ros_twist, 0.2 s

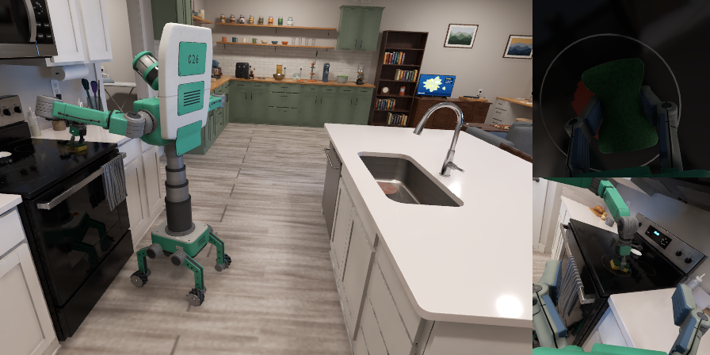R 357 -216 238, 28 96 -7, 93 -25 26, 116. L 566 183 28, 34 2 -94, 2 -100 -1, 42. Base. Camera -1087 1481 624, 29 -87 -39, -94 -34 4

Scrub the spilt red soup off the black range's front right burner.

right_twist: {linear: {x: 0.000, y: -0.005, z: -0.001}, angular: {x: 0.00, y: 0.00, z: 0.00}}
right_gripper: {position: 0.116}
left_twist: {linear: {x: -0.074, y: -0.012, z: 0.001}, angular: {x: 0.00, y: 0.00, z: 0.00}}
left_gripper: {position: 0.041}
cmd_vel: {linear: {x: 0.000, y: 0.000}, angular: {z: 0.00}}
